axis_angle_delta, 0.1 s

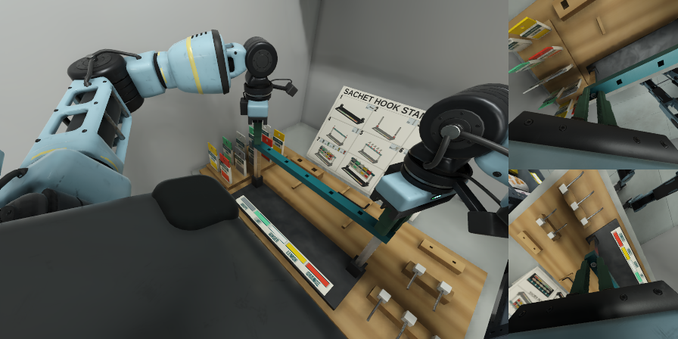R 445 74 1074, 1 0 -100, -94 34 -1, 15. L 445 445 1075, 0 0 -100, -65 -76 0, 15. Base. Head 51 41. Camera 129 66 1390, 47 58 -66, 78 -63 0

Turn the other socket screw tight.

right position: 0.0 -0.1 -0.1; rotation: -0.06 0.11 0.99 0.4
left position: 0.0 0.0 0.0; rotation: 0.08 0.06 1.00 0.5
base: 0.0 0.0 0.0
head: -0.1 0.0
